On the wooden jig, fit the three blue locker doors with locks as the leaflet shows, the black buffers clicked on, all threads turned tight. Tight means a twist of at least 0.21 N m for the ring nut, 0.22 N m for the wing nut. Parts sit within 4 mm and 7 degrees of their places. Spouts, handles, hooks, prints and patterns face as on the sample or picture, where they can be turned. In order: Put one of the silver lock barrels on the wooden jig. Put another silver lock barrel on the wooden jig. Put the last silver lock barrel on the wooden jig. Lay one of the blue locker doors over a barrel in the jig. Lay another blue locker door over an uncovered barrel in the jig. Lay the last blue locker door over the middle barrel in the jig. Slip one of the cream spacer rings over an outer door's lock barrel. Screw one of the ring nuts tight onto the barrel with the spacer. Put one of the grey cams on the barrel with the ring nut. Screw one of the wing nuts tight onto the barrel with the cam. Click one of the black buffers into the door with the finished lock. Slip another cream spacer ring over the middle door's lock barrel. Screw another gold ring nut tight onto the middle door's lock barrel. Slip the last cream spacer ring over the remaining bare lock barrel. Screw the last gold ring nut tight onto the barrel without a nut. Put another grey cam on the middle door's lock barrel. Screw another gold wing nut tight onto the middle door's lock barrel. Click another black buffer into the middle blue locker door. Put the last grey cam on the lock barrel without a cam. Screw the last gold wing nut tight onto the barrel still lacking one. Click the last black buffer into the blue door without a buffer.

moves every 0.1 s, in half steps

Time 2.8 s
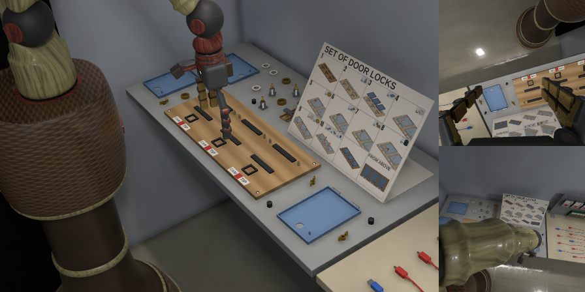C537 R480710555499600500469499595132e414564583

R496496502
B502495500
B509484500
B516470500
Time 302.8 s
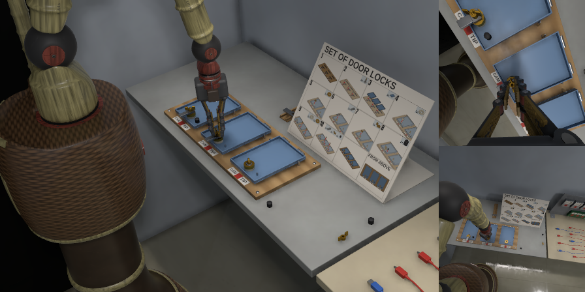C537 R472765624499600500600501503011e442596614

R500498500500618498500
R500498500502616500525
R500498500502616500500
R500498498500608498529
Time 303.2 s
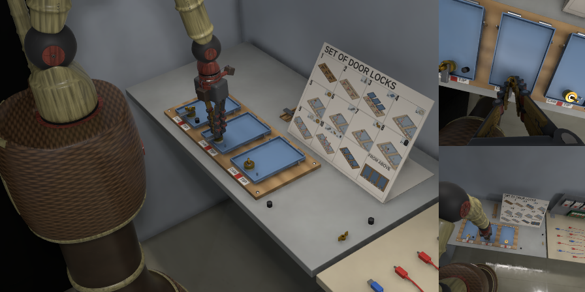C537 R472765625499600500569501427011e442596614

R500498498500570498500
hold
R500496498500504500500
R498496498
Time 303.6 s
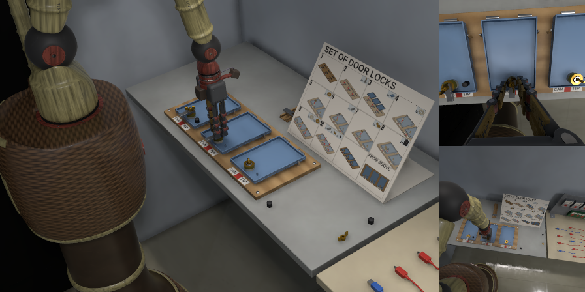C537 R472765625500600500552500415033e442596614

hold
hold
hold
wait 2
R500496496500458500500
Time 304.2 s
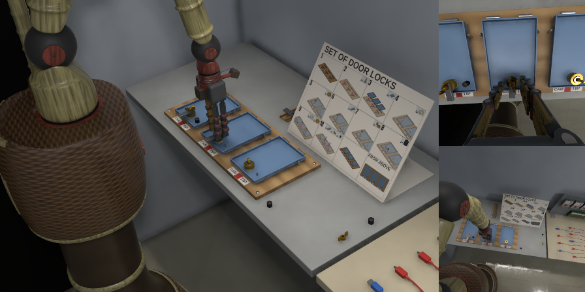C537 R472765625500600500552500415040e442596614

R500496496500414500500
R500496496500394500500
R500498498500394500500
R500498498500392500500
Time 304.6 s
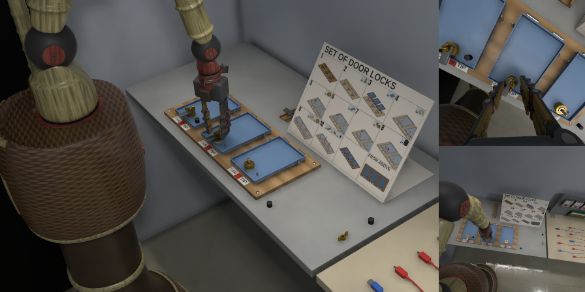C537 R472765624500600500594500467040e442595614

R500496498500392500500
R498496498500392500500
R498496498500392500500
R500498498500394500500
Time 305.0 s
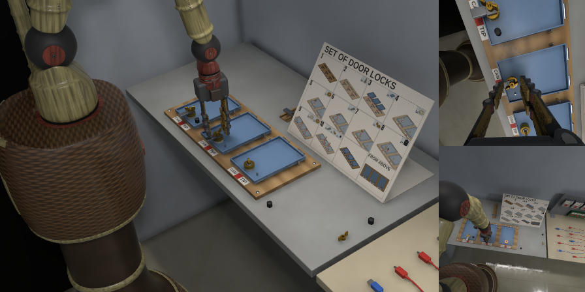C537 R472765625500600500590500543040e442595614

R500498498500394500500
R500498496500392500500
R498496496500392500467
R498496498500394500500
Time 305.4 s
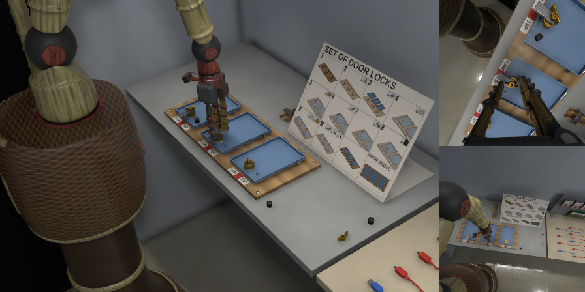C537 R472765624500600500534500594040e443595614

R498496498500400500460
R500498498500436500500
R500498498500476500500
R500498498500496500500
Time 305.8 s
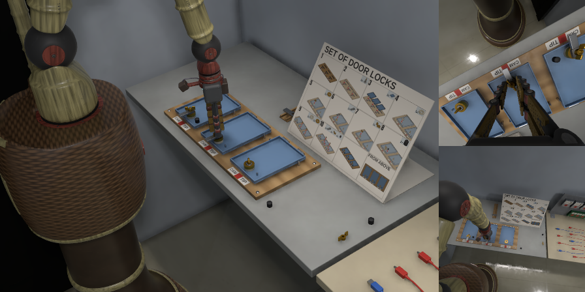C537 R473765625500600500487500599019e443595614

hold
hold
hold
R498496498
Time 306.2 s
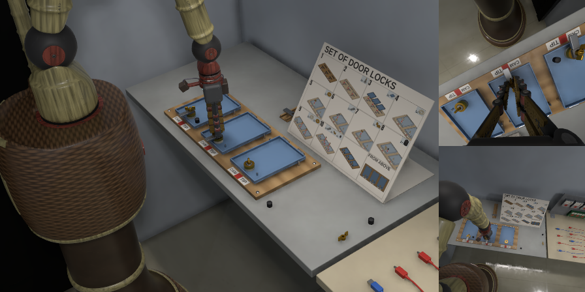C537 R473765624500600500487500599011e443595614

R498496498500508500500
R498496498500542500500
R498496496502580500500
R498496496502602500500
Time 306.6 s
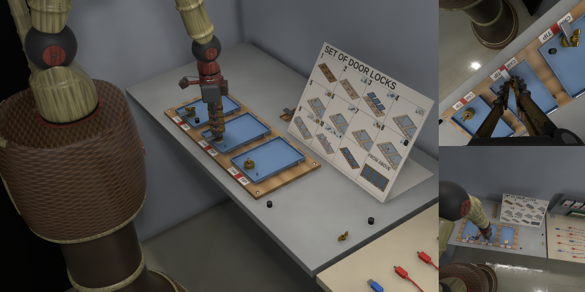C537 R472765624500600500515500599011e443595614

R498496498502600500500
R498496498500564500500
R498496498500526500500
hold
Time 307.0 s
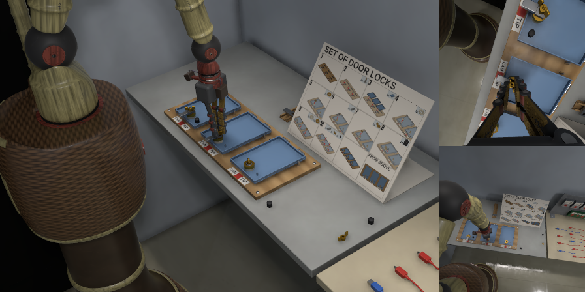C537 R472765624500600499557501582011e443595614

hold
R498496498502504500515
hold
hold
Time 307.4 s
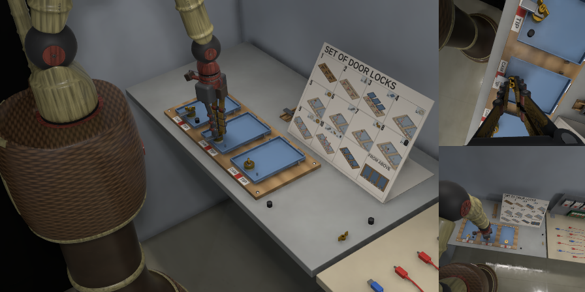C537 R472765624500600500558500582011e443595614

R498496498500504500500
hold
R500498498
hold
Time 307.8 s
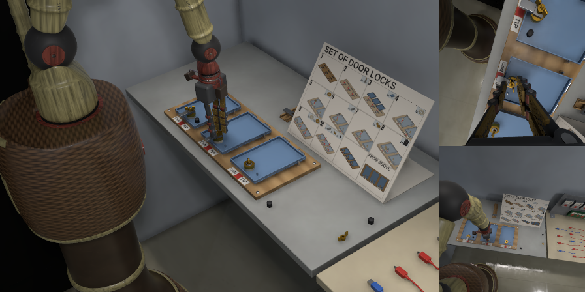C537 R472765624500600500559500581026e443595614

hold
hold
R498484498e490496495
R500470494
R515454481
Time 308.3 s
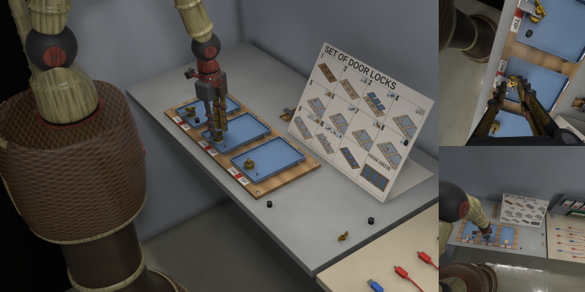C537 R473762624500600500559500581026e440594613

R533446464
R558458444500502500500
R573476431500504500500
R579490424500508502500
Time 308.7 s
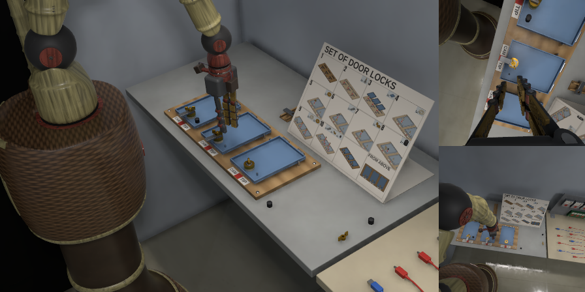C537 R483754614500600500560500580026e441590604

R581494422498510500500
R577498422498510498500
R577496422498510498500
R577496422500512500500
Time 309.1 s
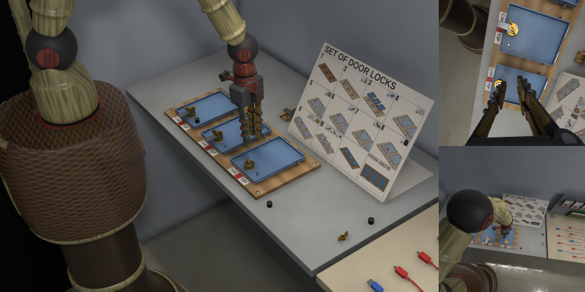C537 R500754598499600501566500575026e448593595

R579498424500512500500
R579498424498510498500
R579498424498510498500
R577496426498512498500
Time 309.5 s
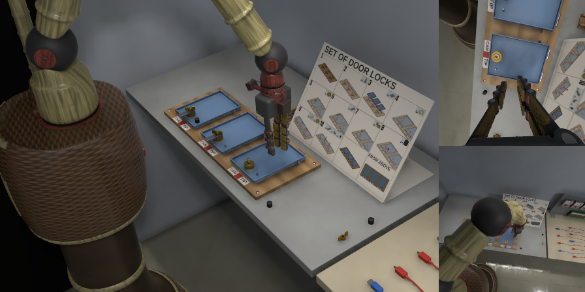C537 R517754582499600501572500570026e456599585

R577498426498512498500
R577496426498512498500
R577496426498510498500
R577496426498510498500
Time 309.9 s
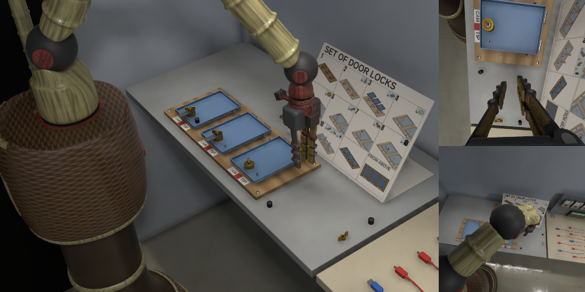C537 R534754567499600501577500564026e463607577

R577496426500512498500
R577496426500512498500
R577496426498512498500
R577498426498510498500
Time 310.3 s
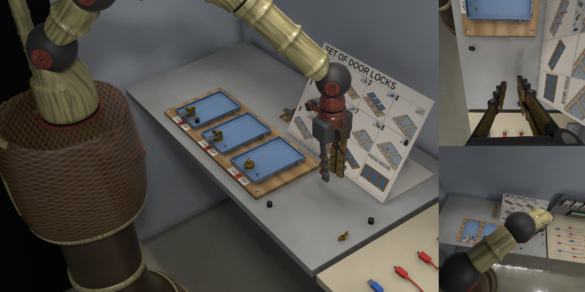C537 R551754551499600501582501557026e471618569

R577502428500510498500
R573516431500510498500
R566534437498508498500
R549554452
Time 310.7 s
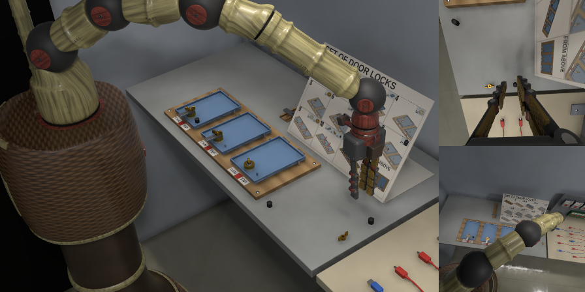C537 R567758536498600501586501551026e479637561

R532566472498502498500
R513556487500502496500
R502536498
R498510502
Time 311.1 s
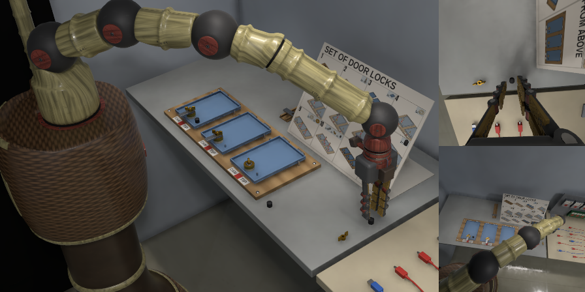C537 R572770531499600501587500550026e482651558

hold
hold
R496498500
hold
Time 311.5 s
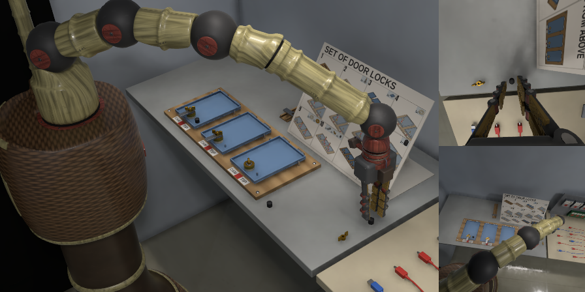C537 R571771531500600501587500550026e482651558

hold
R494496504
hold
hold
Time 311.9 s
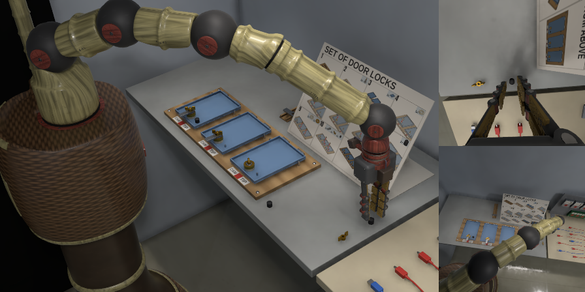C537 R571771532500600501587500550026e482651558

hold
R496504502
R496512502
R496516502
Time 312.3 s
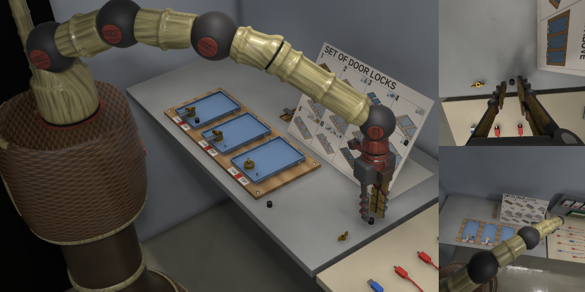C537 R571773532500600501587500550026e482652558

R498510500
R498504500
R496502502
hold
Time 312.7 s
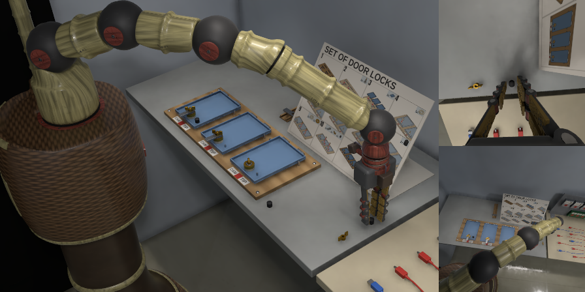C537 R571775532500600501587500550026e482654558

hold
R496496500498500500474
hold
R496496502500500500500
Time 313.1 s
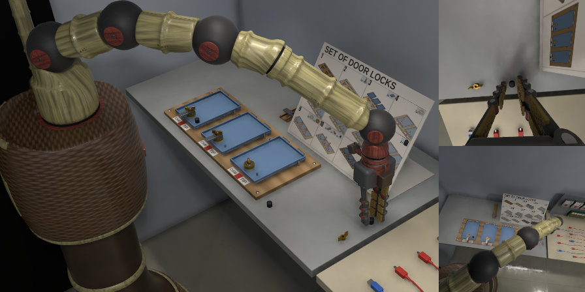C537 R571775532500600500587500550026e482655559

hold
hold
hold
hold
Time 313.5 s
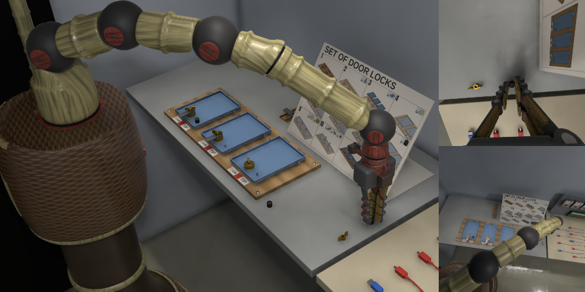C537 R571775532500600500587500550014e482655558

hold
hold
hold
hold
